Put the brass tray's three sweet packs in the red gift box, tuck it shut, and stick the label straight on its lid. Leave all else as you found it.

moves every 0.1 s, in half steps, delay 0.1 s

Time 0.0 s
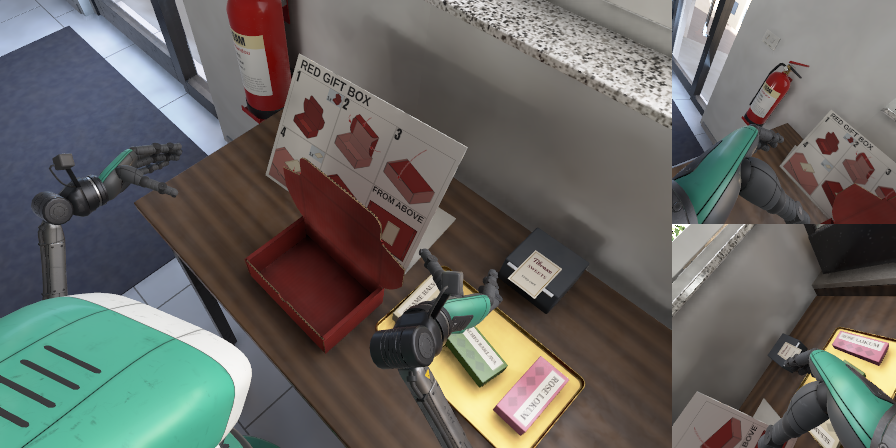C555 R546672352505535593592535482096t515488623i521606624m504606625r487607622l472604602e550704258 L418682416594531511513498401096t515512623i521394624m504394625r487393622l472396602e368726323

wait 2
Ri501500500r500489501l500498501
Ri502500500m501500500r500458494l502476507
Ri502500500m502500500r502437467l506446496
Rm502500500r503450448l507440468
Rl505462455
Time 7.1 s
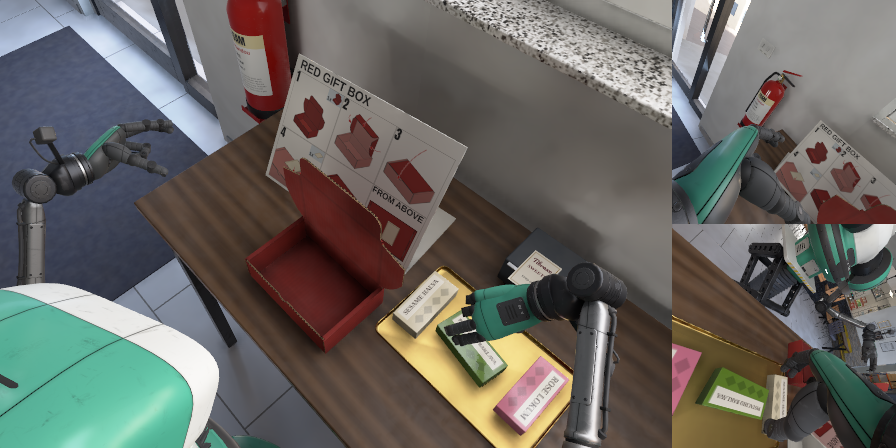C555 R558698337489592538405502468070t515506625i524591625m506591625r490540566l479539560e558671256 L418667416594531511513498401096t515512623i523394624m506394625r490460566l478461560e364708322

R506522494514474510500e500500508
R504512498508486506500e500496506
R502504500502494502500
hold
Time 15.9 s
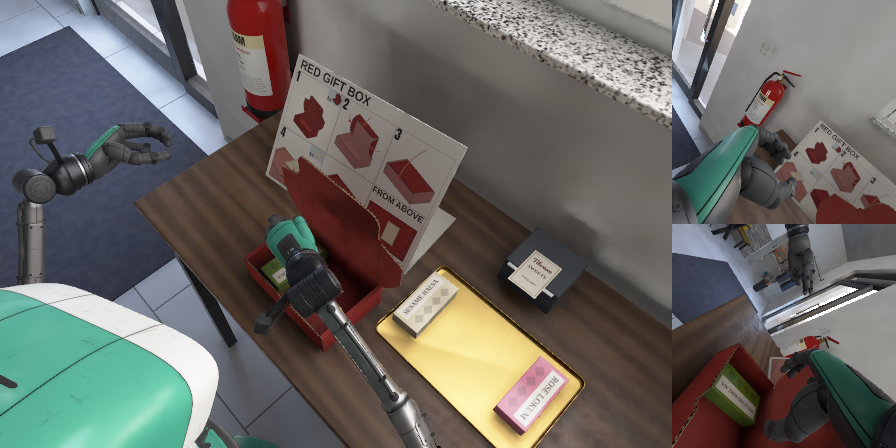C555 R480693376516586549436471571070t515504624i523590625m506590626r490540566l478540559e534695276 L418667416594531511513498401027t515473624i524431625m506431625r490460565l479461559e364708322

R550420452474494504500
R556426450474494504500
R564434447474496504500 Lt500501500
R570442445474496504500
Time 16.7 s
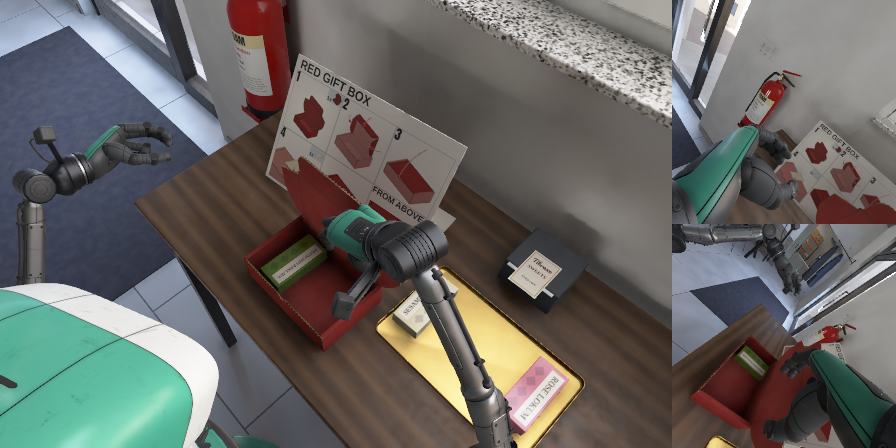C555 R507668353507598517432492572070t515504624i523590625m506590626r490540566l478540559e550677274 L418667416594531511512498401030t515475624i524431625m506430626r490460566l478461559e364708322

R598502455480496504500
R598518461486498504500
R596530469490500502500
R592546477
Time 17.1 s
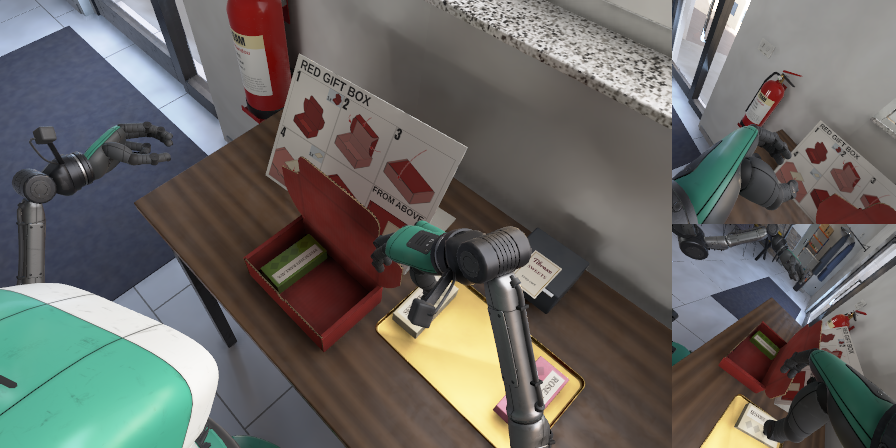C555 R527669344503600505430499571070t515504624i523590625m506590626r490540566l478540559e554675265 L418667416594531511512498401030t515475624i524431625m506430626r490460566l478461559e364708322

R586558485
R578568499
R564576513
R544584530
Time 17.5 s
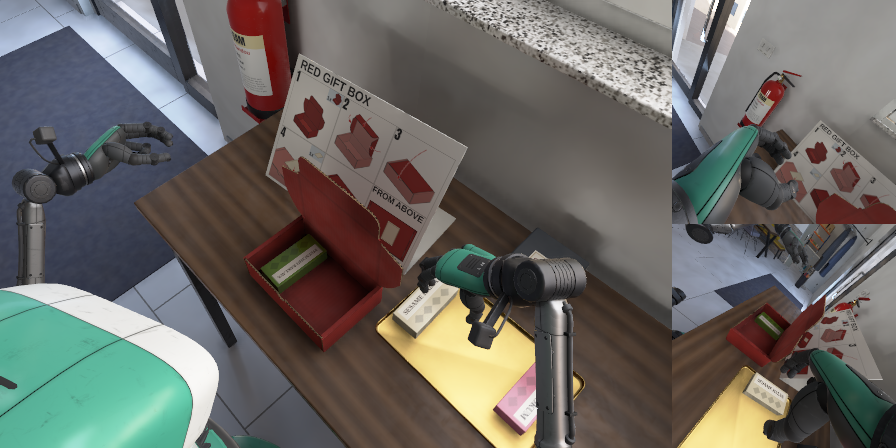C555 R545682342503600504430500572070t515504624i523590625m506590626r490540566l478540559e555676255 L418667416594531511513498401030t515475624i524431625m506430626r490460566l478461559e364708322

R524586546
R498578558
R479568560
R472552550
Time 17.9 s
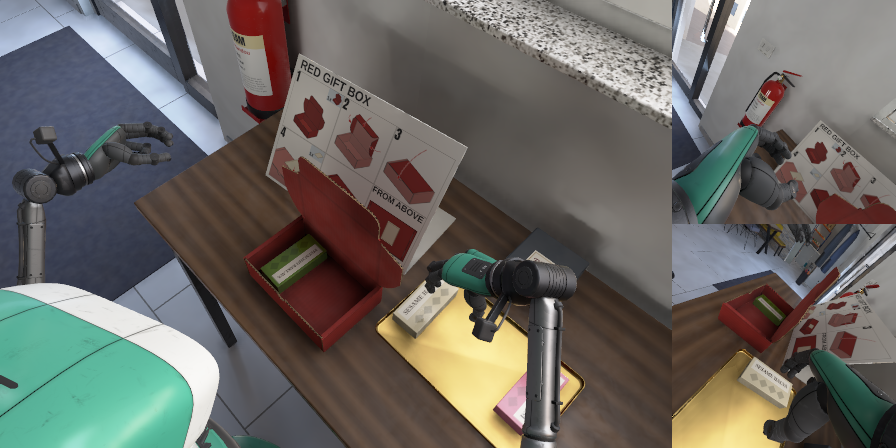C555 R549698350503600503430500572070t515504624i523590625m506590626r490540566l478540559e552681258 L418667416594531511513498401030t515475624i524431625m506430626r490460566l478461559e364708322

R474534534
R484516518
hold
hold
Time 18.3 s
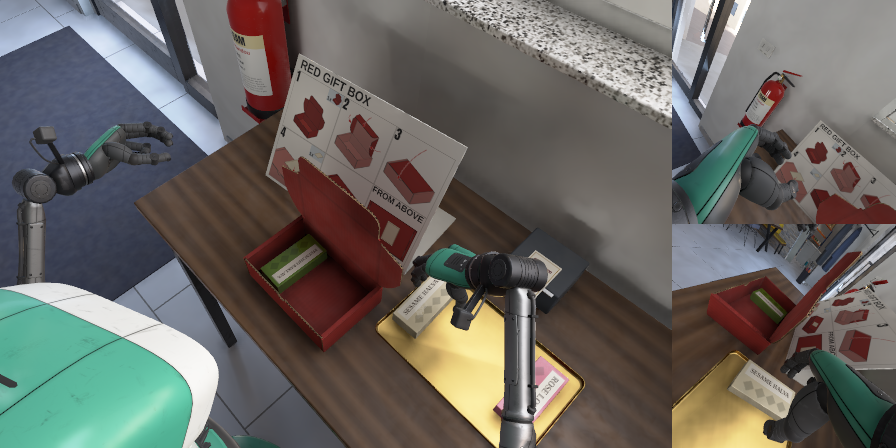C555 R544706358504600503430500572070t515504624i523590625m506590626r490540566l478540559e549684264 L418667416594531511513498401030t515475624i524431625m506430626r490460566l478461559e364708322

hold
hold
R488522510
R478544518500498500500
R480550516
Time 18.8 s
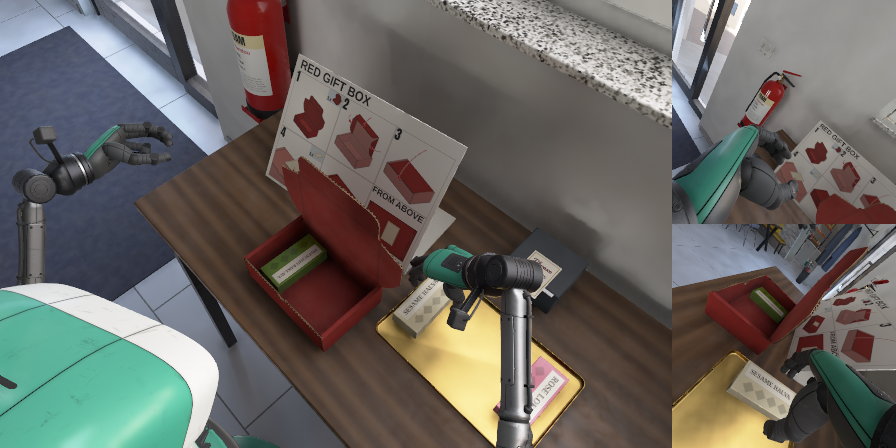C555 R543710359504600503430500571070t515504624i523590625m506590626r490540566l478540559e548685264 L418667416594531511513498401030t515475624i524431625m506430626r490460566l478461559e364708322

R490544510
R494542504502500500500
R498538500
R500522498
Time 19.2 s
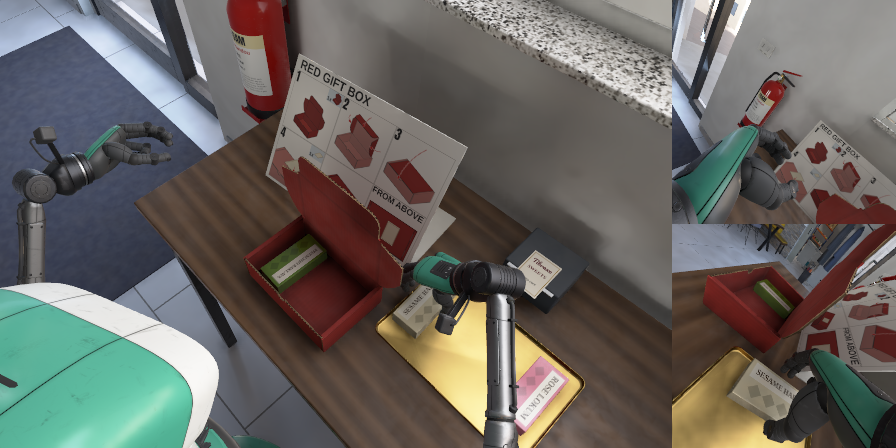C555 R541719361504600504430500571070t515504624i523590625m506590626r490540566l478540559e546688265 L418667416594531511513498401030t515475624i524431625m506430626r490460566l478461559e364708322

hold
R500500500
Rt500503500i500497500m500497500
Rt500509500i500491500m500492500
R500498500t500512500i500488500m500488500
Rt500505500i500498500m500498499
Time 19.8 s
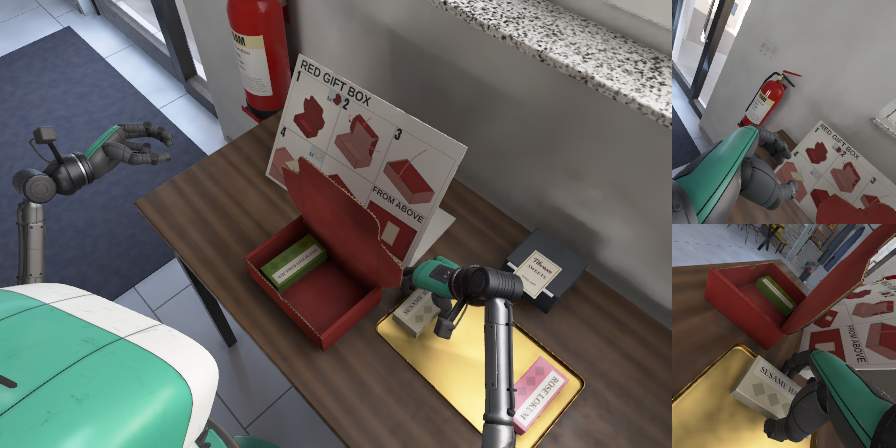C555 R541721361504600504430500571064t515508624i523586625m506586626r490540566l478540559e545689264 L418667416594531511513498401030t515475624i524431625m506430626r490460566l478461559e364708322

Rt501514499i500495500m500495499r500500498l501500499
Rt502527496i499489499m500490497r500500497l501500497
Rt502533493i499484498m500485496
Rt502531493r500500497l500500498
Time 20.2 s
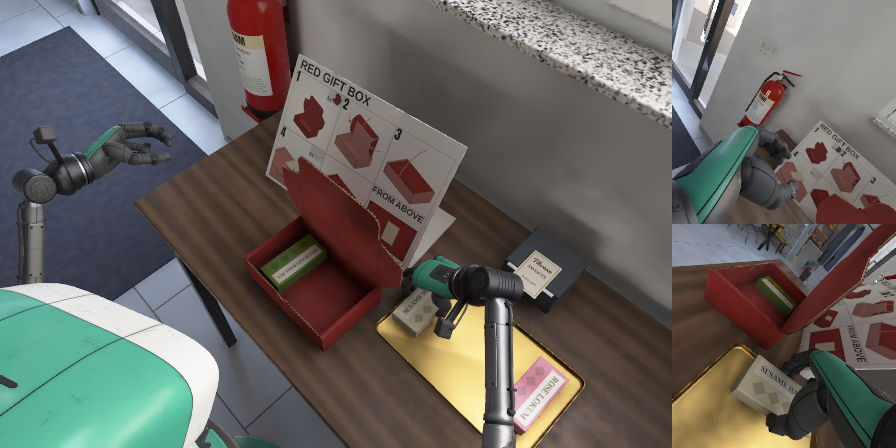C555 R541721361504600504430500571055t516513624i524583625m506583625r490540564l479540558e545689264 L418667416594531511513498401030t515475624i524431625m506430626r490460566l478461559e364708322

Rt502533492i498481497m499482496r500500497l500500498
Rl500501498
Rr500500497l501501498
Rt502531493i499482498m500484497l500501498
Rt502530493i499483498r500501497l500501498
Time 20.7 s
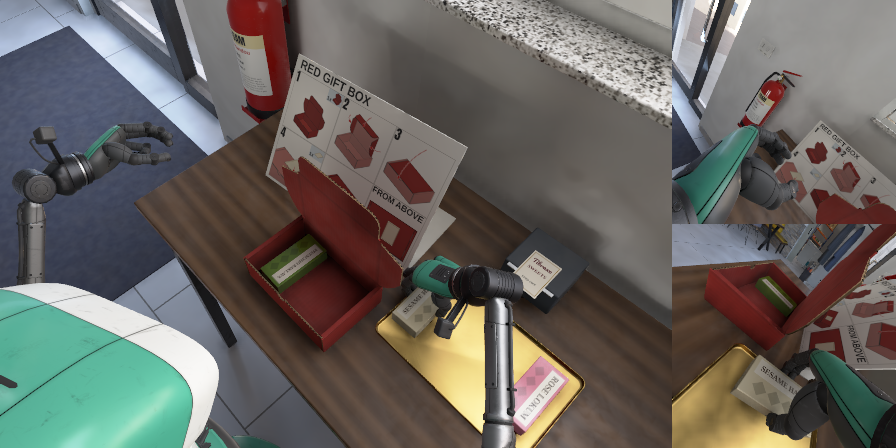C555 R541721361504600504430500571054t515513625i523582625m506582625r490540561l479540555e545689264 L418667416594531511513498401030t515475624i524431625m506430626r490460566l478461559e364708322

R500498500t501528494i499484498m500485497l500500498
Rt501527494i499485498m500486497r500501498l500501498
Rt501526495
Rt501525495i499486498m499487497r499501499
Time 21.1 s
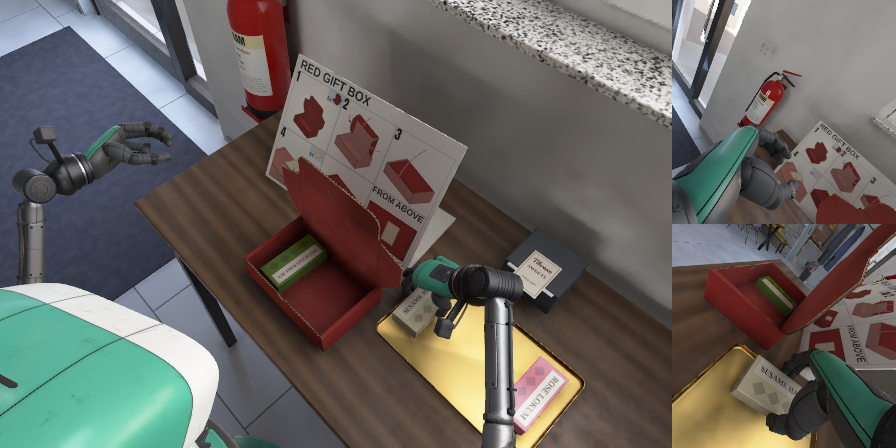C555 R541721361504600504430500571054t515513624i523582625m506582625r490541557l478541552e545689264 L418667416594531511513498401030t515475624i524431625m506430626r490460566l478461559e364708322

hold
hold
R508470488i499487499r500501499
R518444472t502526495
R526440450498500498500i499486498
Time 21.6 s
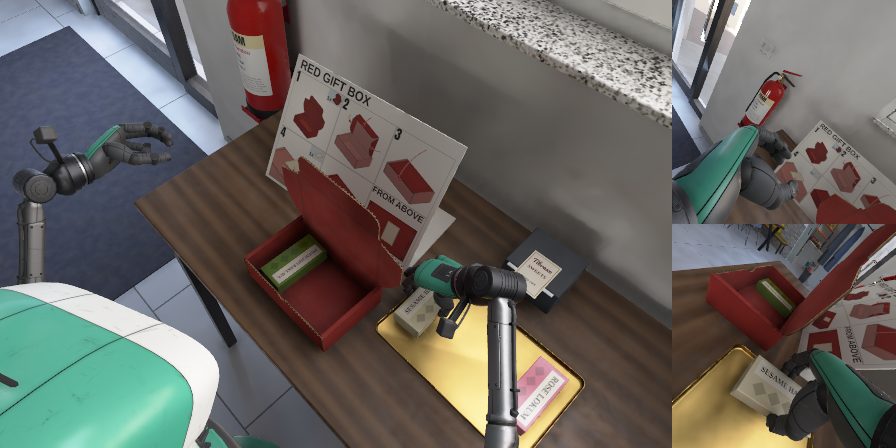C555 R541719360504600504429500571054t515512624i523582625m506582625r490542556l478542551e546689264 L418667416594531511513498401030t515475624i524431625m506430626r490460566l478461559e364708322

R521454432496500498500t502527495
R505470418494502496500
R481482412492502494500
R449482424492502494500
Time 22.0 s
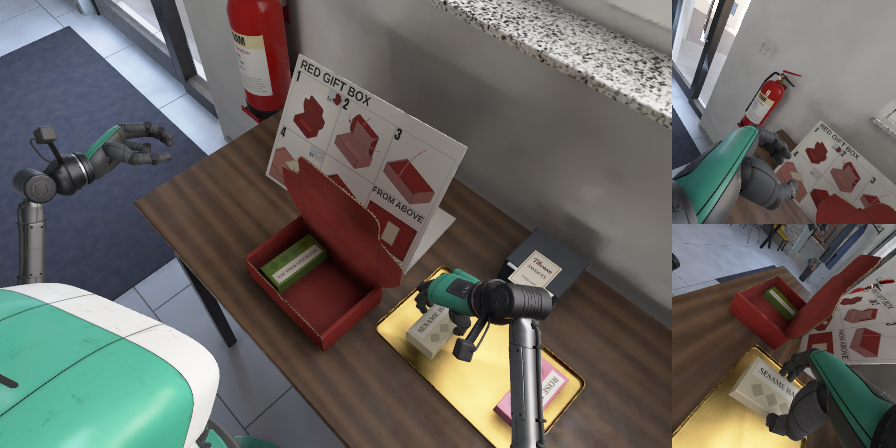C555 R544709345507600501430504572054t515513624i523582625m506582625r490543556l478542551e550685252 L418667416594531511512498401030t515475624i524431625m506430626r490460566l478461559e364708322

R424478445492502494500
R408474469490500494500
R402472489490500494500
R400470509492502494500
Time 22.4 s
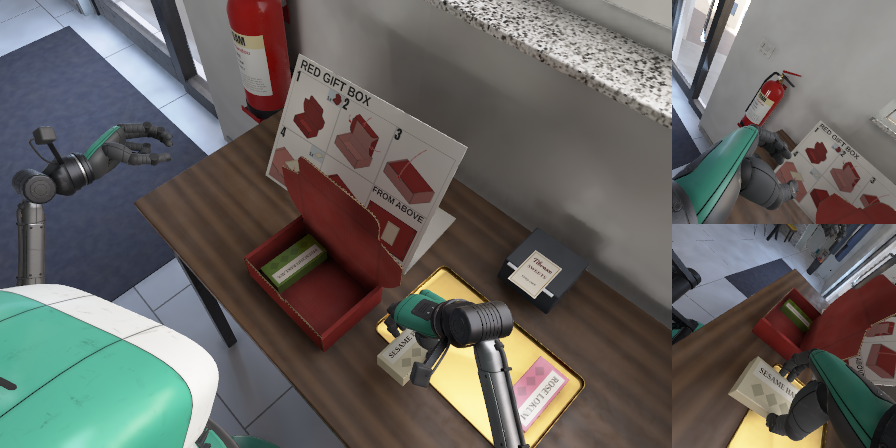C555 R528704334512599495431512572054t515513624i523582625m506582625r490543556l478542551e552683243 L418667416594531511513498401030t515475624i524431625m506430626r490460566l478461559e364708322

R402472521492502494500
R404472533492500494500
R408474543492500494500
R416478557494502494500
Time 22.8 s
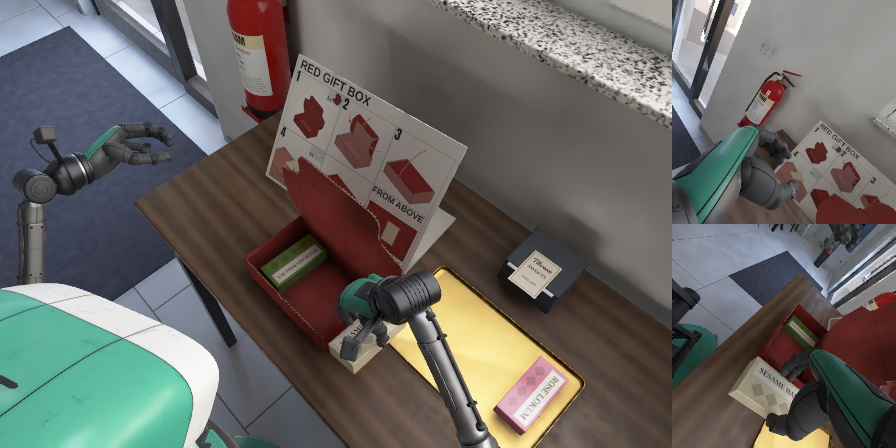C555 R510699338516598490433518572054t515513624i523582625m506582625r490543556l478542551e549686259 L418667416594531511513498401030t515475624i524431625m506430626r490460566l478461559e364708322

R425484567496502494500
R439492579498500496500
R455502582
R473514570
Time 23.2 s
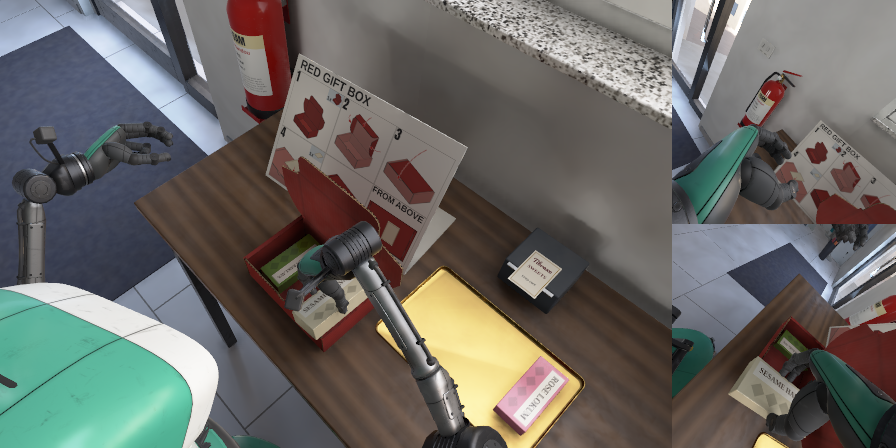C555 R493696354520597485434525571054t515513624i523582625m506582625r490543556l478542551e540684282 L418667416594531511513498401030t515475624i524431625m506430626r490460566l478461559e364708322

R488520550
R498516526
hold
hold
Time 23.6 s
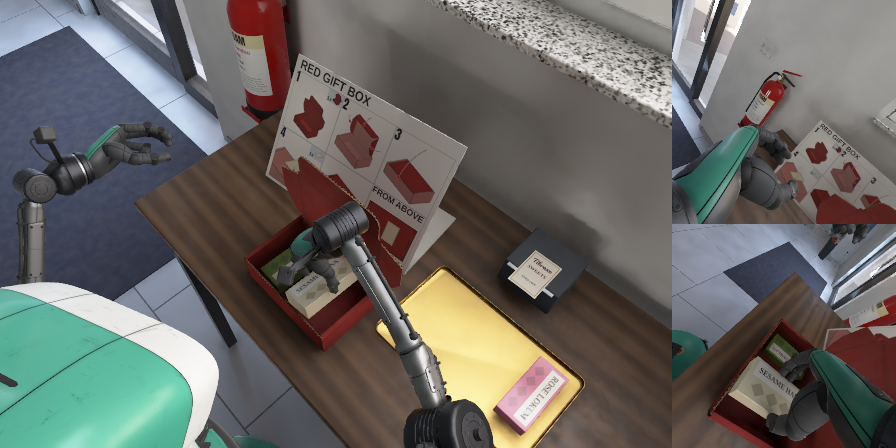C555 R490700364520597486434524571054t515513624i523582625m506582625r490543556l478542551e535683290 L418667416594531511513498401030t515475624i524431625m506430626r490460566l478461559e364708322

hold
R510528506500498492500
R518558512500498484500
R516570506500498486500
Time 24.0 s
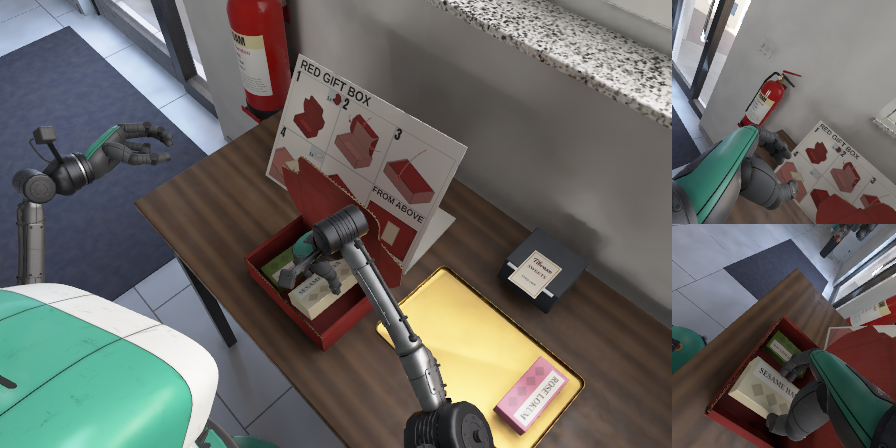C555 R491702364522596486434525571054t515513624i523582625m506582625r490543556l478542551e535684289 L418667416594531511513498401030t515475624i524431625m506430626r490460566l478461559e364708322

R510566498
R504552496500500498500
R502538498t501520497i499489499m501490498
R500520498t500507500i500496500m500497500
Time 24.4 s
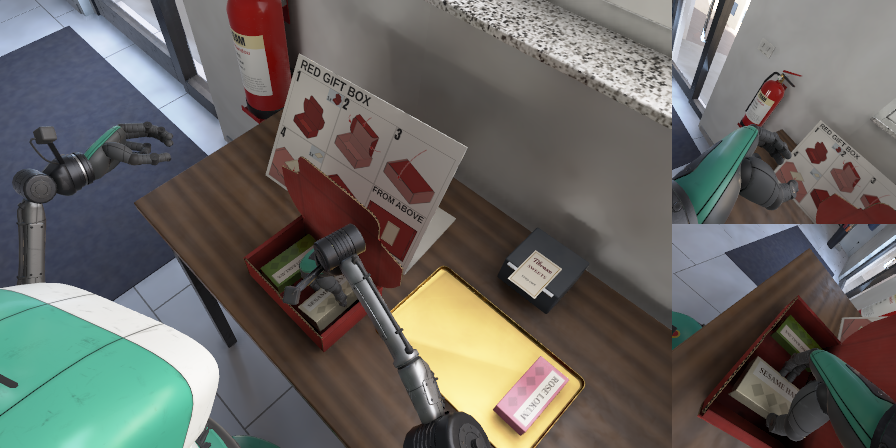C555 R494717365529595486436530570054t515513624i523582625m506582625r490543556l478542551e535687286 L418667416594531511513498401030t515475624i524431625m506430626r490460566l478461559e364708322

Rt500499500i500501500m500501500
Ri500502500
Rt501500500i500503500m500503500
Rt500499500i500503500m500503500
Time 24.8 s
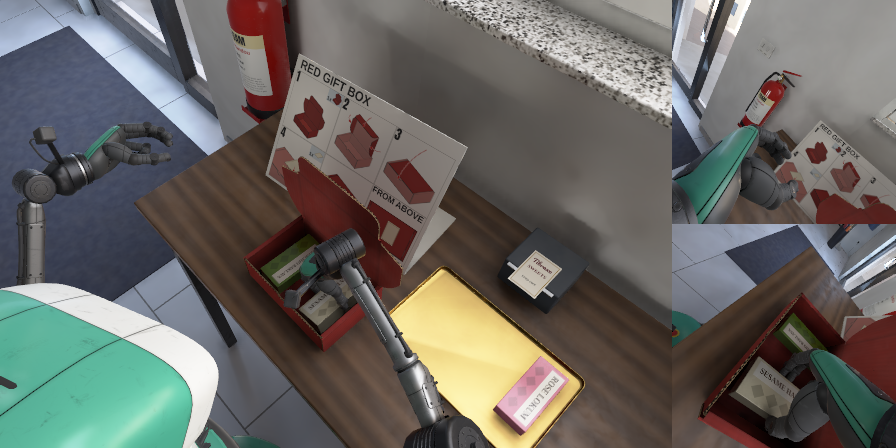C555 R494719364529595486436530570059t515509624i523583625m506583625r490543556l478542551e535688285 L418667416594531511513498401030t515475624i524431625m506430626r490460566l478461559e364708322

Rt500494500i500506500m500506500r500499501l500499501
Rt500493499i500506500m500506500r500497503l500500503
Rt500496500i500503500m500503500r500498506l500499504
Rl501497504
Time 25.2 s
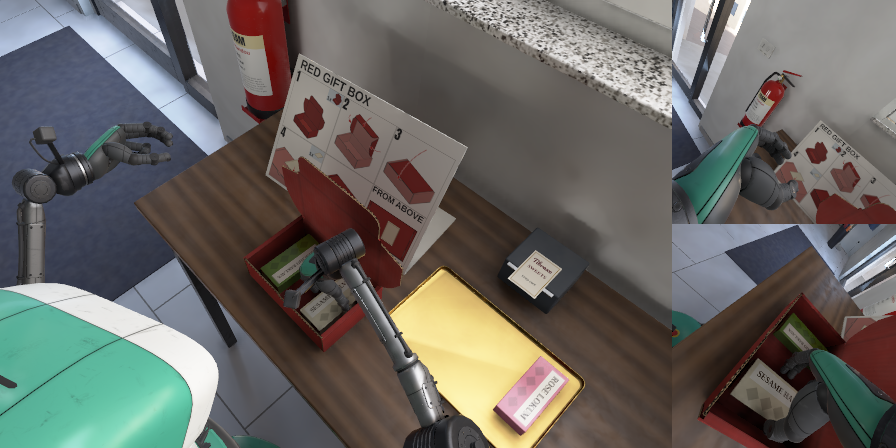C555 R494719364529595486436530570069t515505624i523589625m506588625r490541557l478541552e535688285 L418667416594531511513498401030t515475624i524431625m506430626r490460566l478461559e364708322

Rr500500503l501498505
R500500500t500501500r500500502l500500503
Rr500500502l500500503
Rr500500502
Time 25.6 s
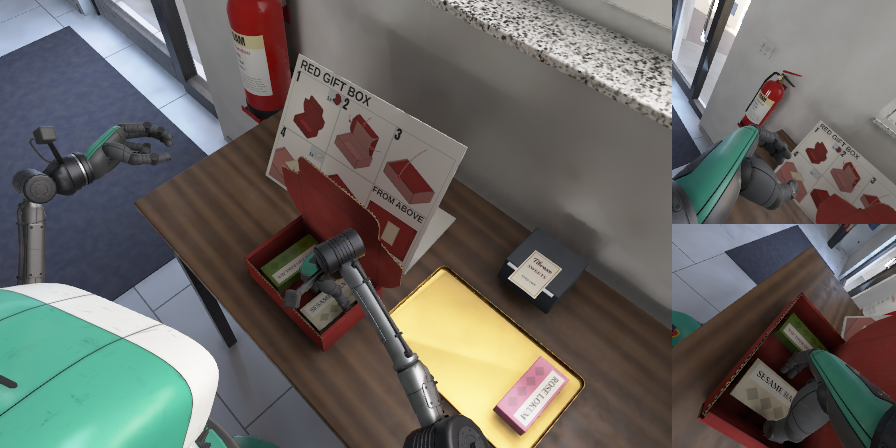C555 R494719364529595486436530570070t515504624i523589625m506589625r490540563l478540558e535688285 L418667416594531511513498401030t515475624i524431625m506430626r490460566l478461559e364708322

Rr500500502
R500492500r500500502
R494454500
R490416498502500498500
R502404482504498498500
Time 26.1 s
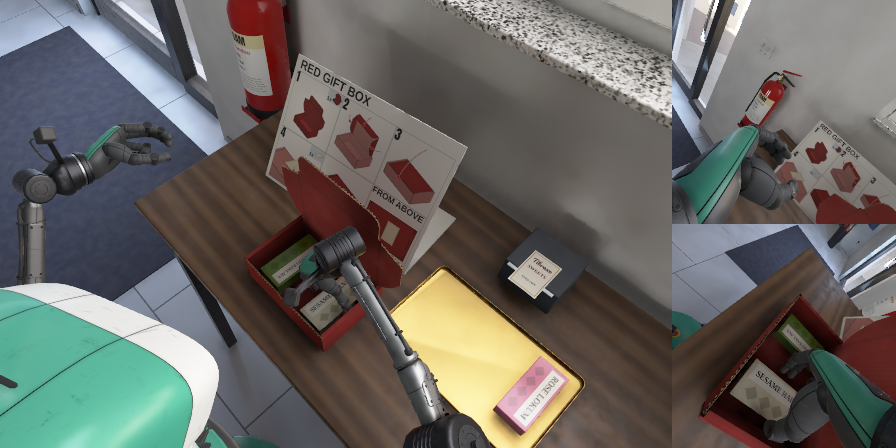C555 R494715364529595486436530570070t515504624i523589625m506589625r490540565l478539559e535687286 L418667416594531511513498401030t515475624i524431625m506430626r490460566l478461559e364708322

R524410462508498500500
R546422446510500500500
R559432437512500500500
R567440437512498498500
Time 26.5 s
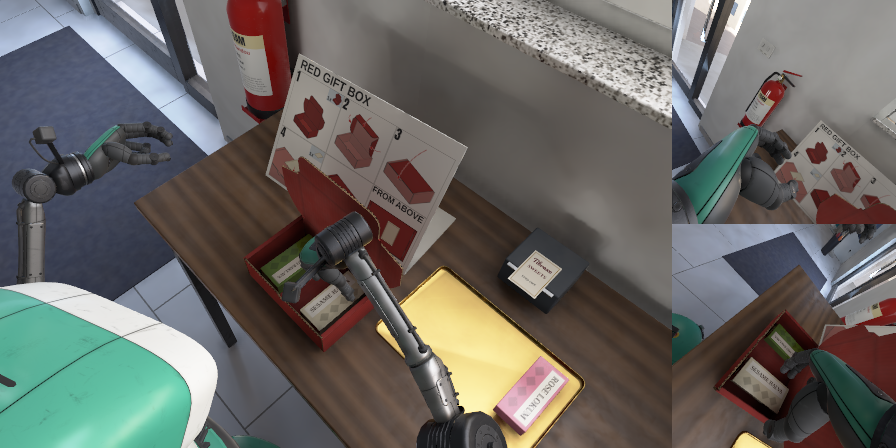C555 R498696358530595492435526572070t515504624i523589625m506589625r490540566l478539559e541682284 L418667416594531511512498401030t515475624i524431625m506430626r490460566l478461559e364708322

R574446441510498498500
R582456447510500500500
R590470451510500500500
R598486453510498498500
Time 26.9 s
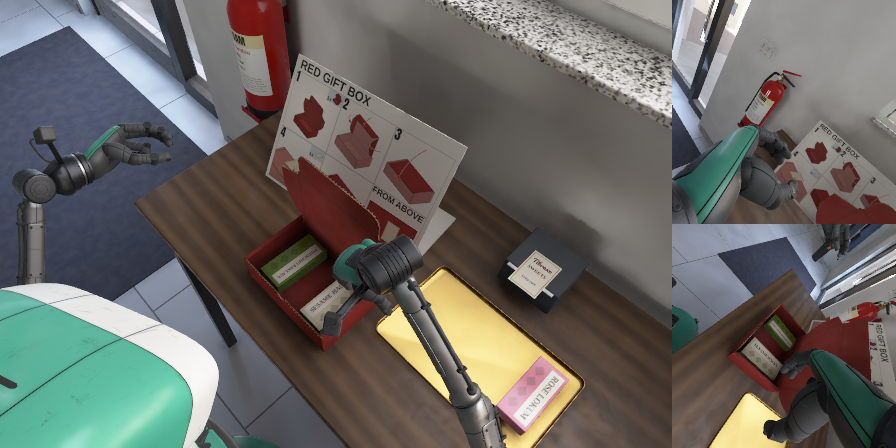C555 R513684346530595502435520573070t515504624i523589625m506589625r490540566l478539559e551679269 L418667416594531511512498401030t515475624i524431625m506430626r490460566l478461559e364708322

R600498455512498498500e521490396
R600510457512500498500
R598520457512500498500
R596528457512500500500
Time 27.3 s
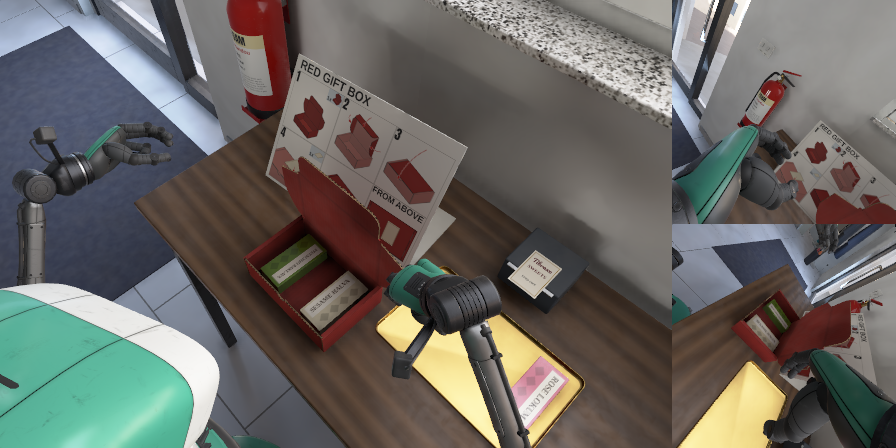C555 R534683336531594511434514574070t515504624i523589625m506589625r490540566l478539559e556676247 L418667416594531511512498401030t515475624i524431625m506430626r490460566l478461559e364708322

R594532455512500500500e483488402
R592536455510498498500e473506422
R590540455510498498500e465524440
R588544455512500498500
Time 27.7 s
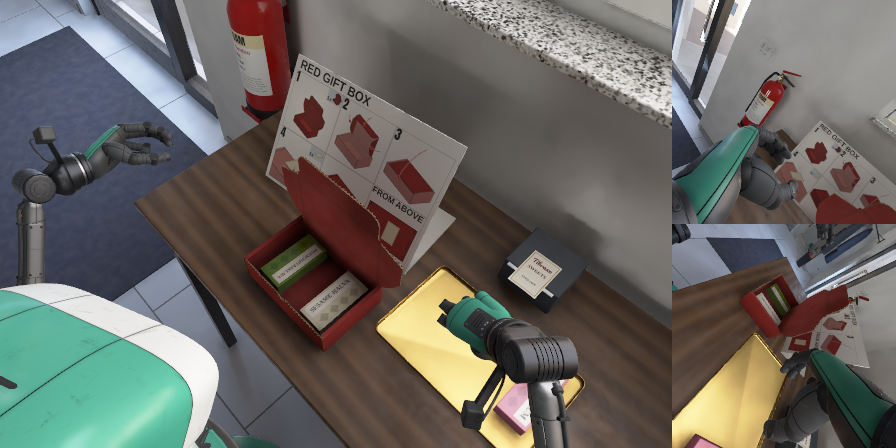C555 R552688329531593519434507574070t515504624i523589625m506589625r490540566l478539559e552674226 L418667416594531511512498401030t515475624i524431625m506430626r490460566l478461559e364708322

R584548453510502498500
R572548459508500498500
R558544468506500498500
R544538476504500498500
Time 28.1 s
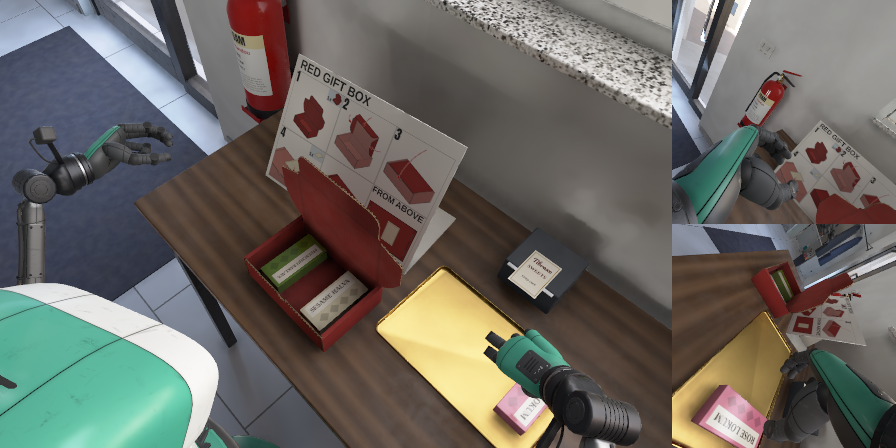C555 R570698319532591527433502574070t515504624i523589625m506589625r490540566l478539559e544682218 L418667416594531511512498401030t515475624i524431625m506430626r490460566l478461559e364708322

R530530482
R516518490
hold
hold
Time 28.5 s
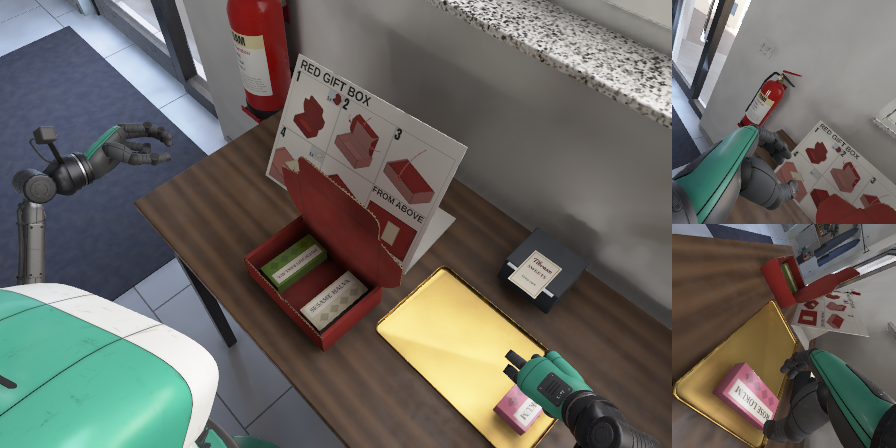C555 R579705314533590530433500574070t515504624i523589625m506589625r490540566l478539559e541685216 L418667416594531511513498401030t515475624i524431625m506430626r490460566l478461559e364708322

R498498500500500500500
R500504500
R500526498
R502550498
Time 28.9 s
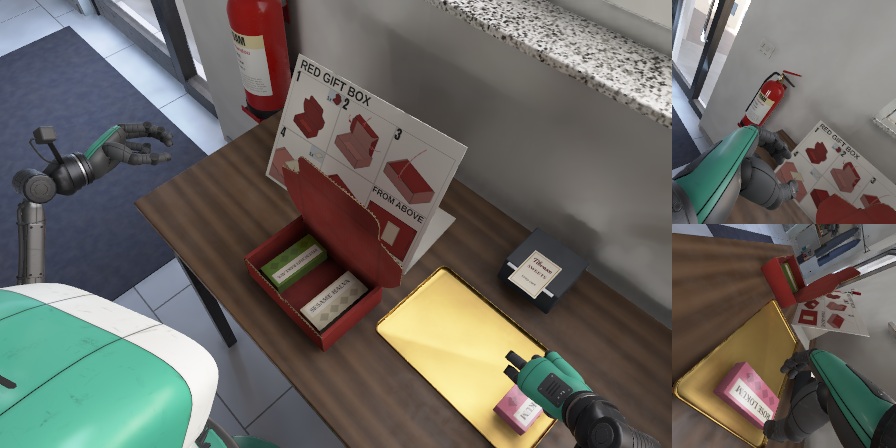C555 R579705314533590530433500574070t515504624i523589625m506589625r490540566l478539559e541685216 L418667416594531511513498401030t515475624i524431625m506430626r490460566l478461559e364708322

R502556498
R500550500
R498542500
R500536500
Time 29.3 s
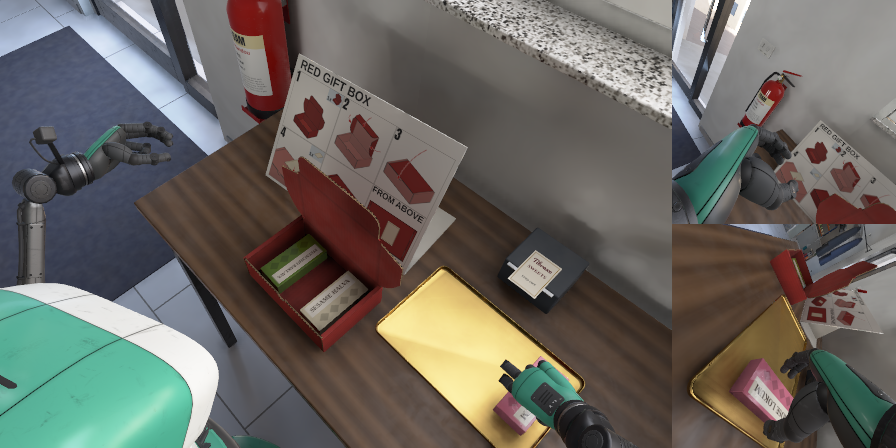C555 R579716314533590530433500574070t515504624i523589625m506589625r490540566l478539559e538688216 L418667416594531511513498401030t515475624i524431625m506430626r490460566l478461559e364708322

R500522500
hold
hold
Rt500503500i500497500m500497500
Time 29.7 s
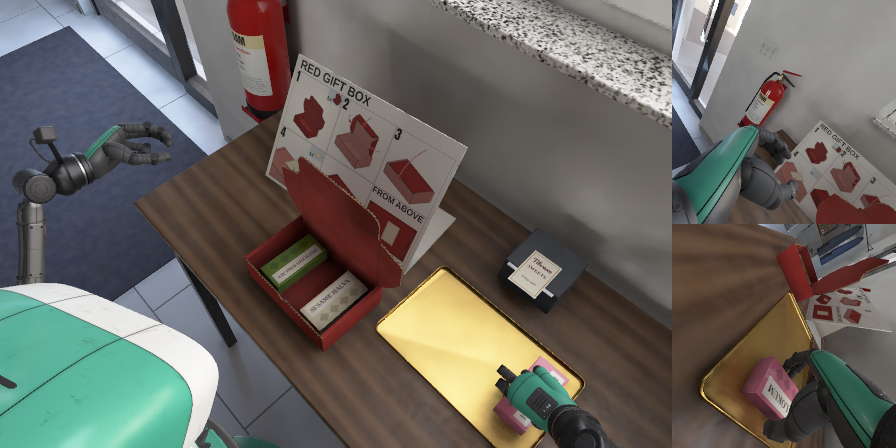C555 R580721314533590530433500574070t515504624i523589625m506589625r490540566l478539559e537690216 L418667416594531511513498401030t515475624i524431625m506430626r490460566l478461559e364708322

Rt500509500i500491500m500492500
Rt500503500i500497500m500495500
Rt500509500i500496500m500496500r500500499l501500499
Rt501519498i499491500m500492499r500500497l501500498
Rt502531494i499485499m500486497l501500497
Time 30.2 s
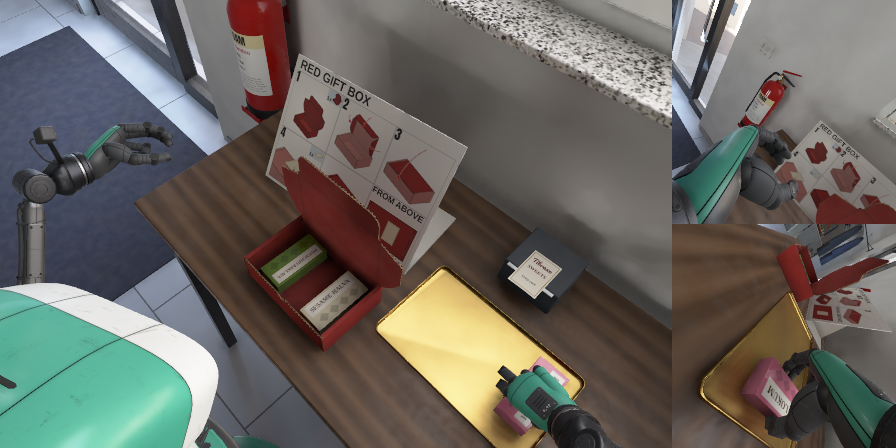C555 R579721314533590530433500574059t515510624i524584625m506584625r490540565l479539559e537690216 L418667416594531511513498401030t515475624i524431625m506430626r490460566l478461559e364708322

Rt502531493i499485498m500485496r500500497
Rt502533492i499481497m500482495r500500497l501500497
Rm500482496
Rr500500497l500500498
Rt502532493i499482498r500501497l500500498
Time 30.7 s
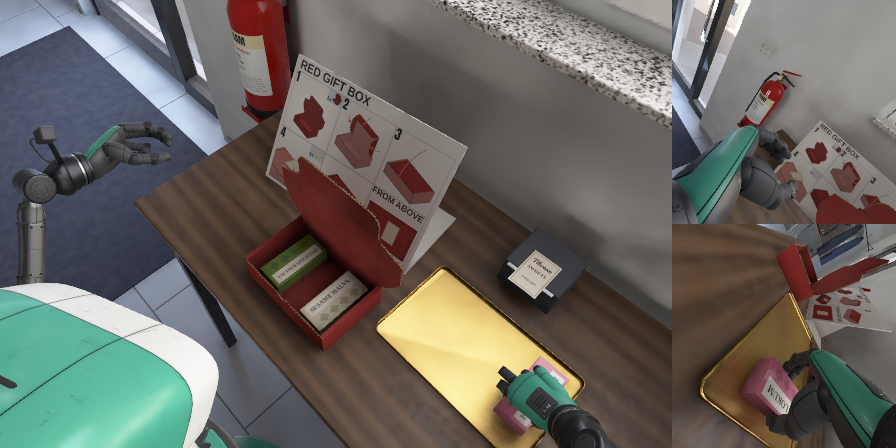C555 R579721314533590530433500574054t515513624i524582625m506582625r490540560l479539555e537690216 L418667416594531511513498401030t515475624i524431625m506430626r490460566l478461559e364708322

R500494500t502529494i499484498m499485497l500500498
R500462500t501528494i499485498r500501498l500501498
R496428504t501526495i499486498m499487497
R480420524498496504500t501525495r500501499l500501499
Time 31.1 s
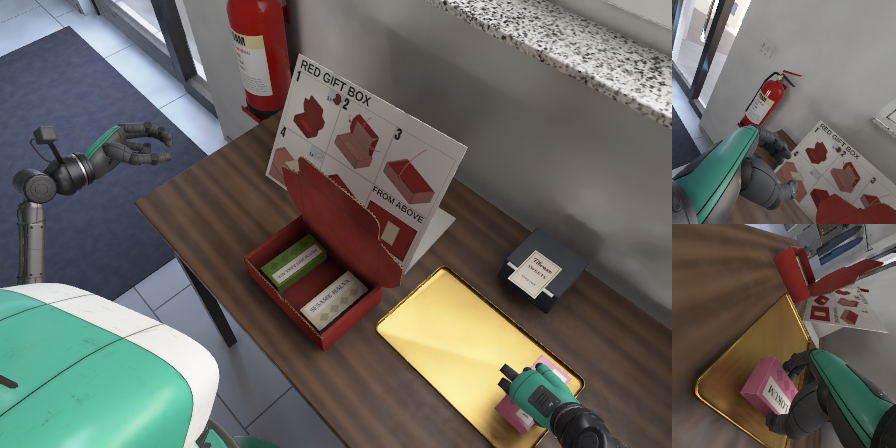C555 R579716314533590530433500574054t516513624i524582625m506582625r490541557l479540552e537689216 L418667416594531511513498401030t515475624i524431625m506430626r490460566l478461559e364708322

R460436548494492506500t501524496i499487499l500501499
R445464570490488508500t501523496m500488498r499501499
R437488581490484510500r499501499l500501499
R433496583490482510500t501524496r499501499
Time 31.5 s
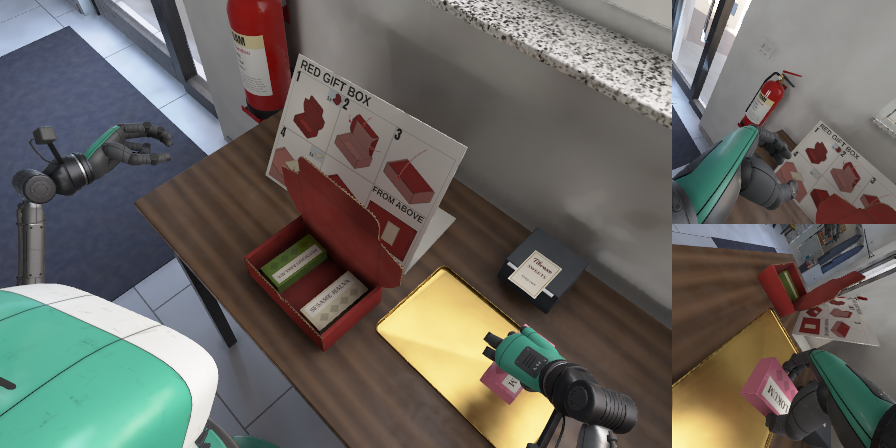C555 R570706326527593526428501569054t516512624i524582625m506582625r490542556l478541551e546683222 L418667416594531511513498401030t515475624i524431625m506430626r490460566l478461559e364708322

R431494581490484510500t501526495m499487497r500501499
R439494569494488508500t501527495i499486498m499486497
R450496554496492506500
R472498530
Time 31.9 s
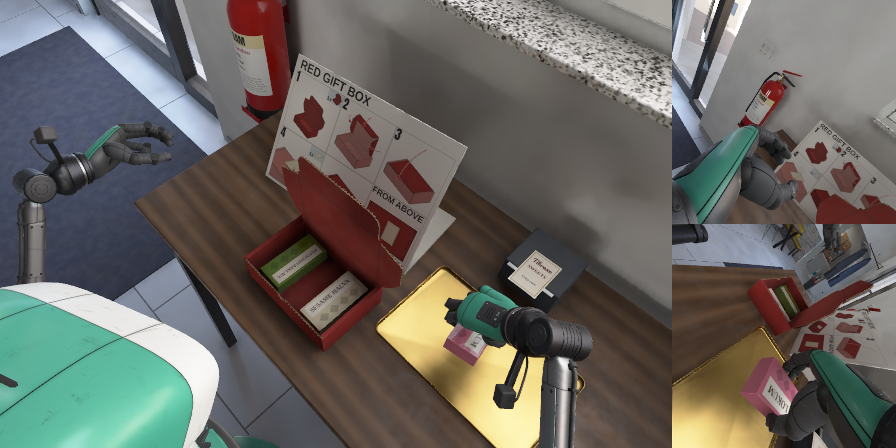C555 R557705341518596522421501562054t515513624i524582625m506582626r490543556l478542551e551683239 L418667416594531511513498401030t515475624i524431625m506430626r490460566l478461559e364708322

hold
R500498498502498500500
R500498498
hold
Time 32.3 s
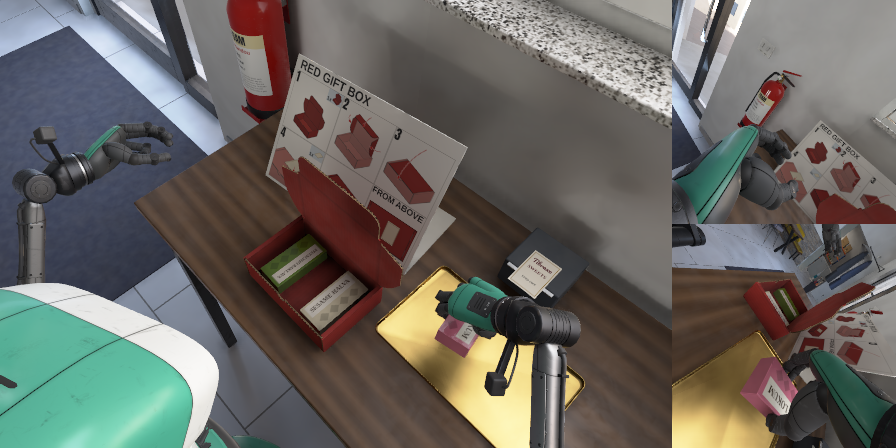C555 R554705343517596522420500560054t515512624i524582625m506582626r490543556l478542551e551684244 L418667416594531511513498401030t515475624i524431625m506430626r490460566l478461559e364708322

hold
hold
B499502499
B496508495
B493516490
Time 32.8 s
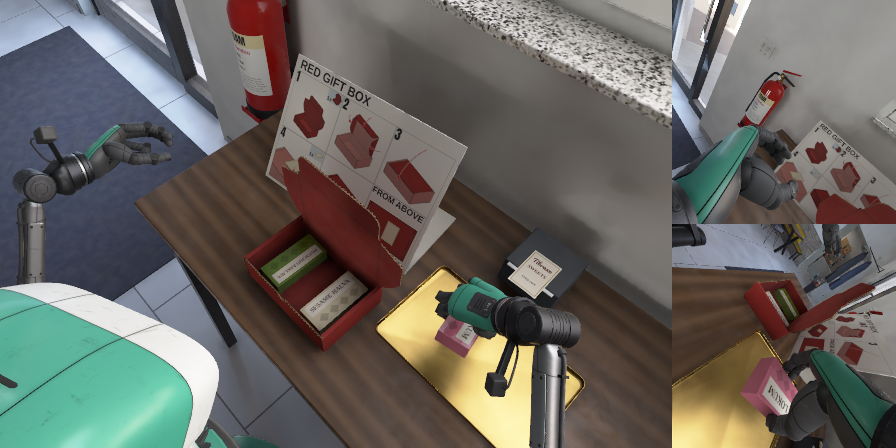C555 R554706343517596522420500560054t515512624i524582625m506582626r490543556l478542551e550684244 L418667416594531511512498401030t515475624i524431625m506430626r490460566l478461559e364708322

B489524486
B486531482
B483537478
B482541476
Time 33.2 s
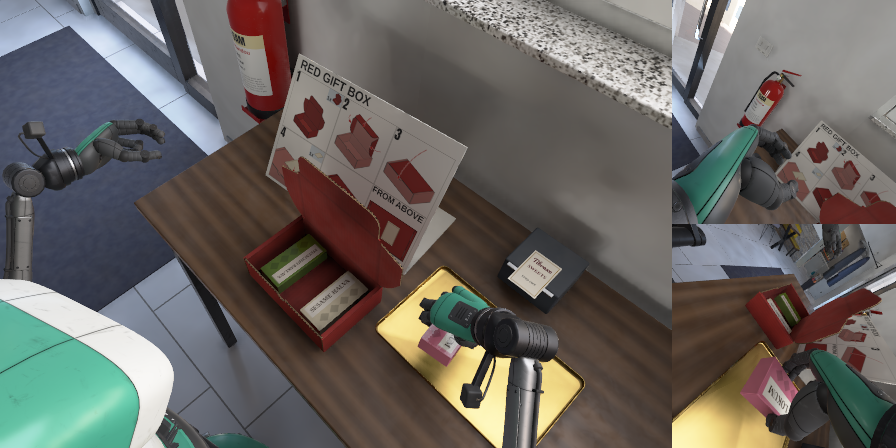C555 R545705339518596521423500564054t515512624i524582625m506582626r490543556l478542551e539684240 L413667418595531507508498400030t515475624i524431625m506430626r490460566l478461559e356708326

B481543474
B481543474
B481541475
B483538477
